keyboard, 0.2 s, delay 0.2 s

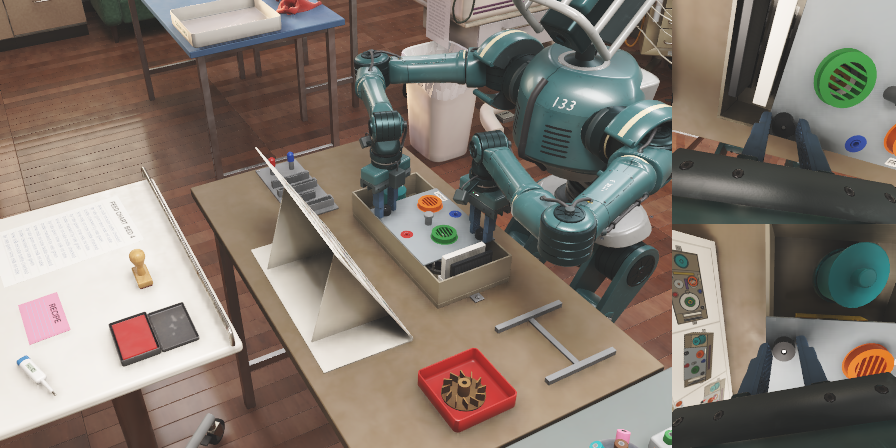R 74 916 1314, -1 100 0, 74 1 67, 30. L 273 917 1214, 0 100 0, -53 0 85, 30. Base. Camera 1008, -2 59 81, 100 4 0

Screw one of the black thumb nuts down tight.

R> q26 L> q26
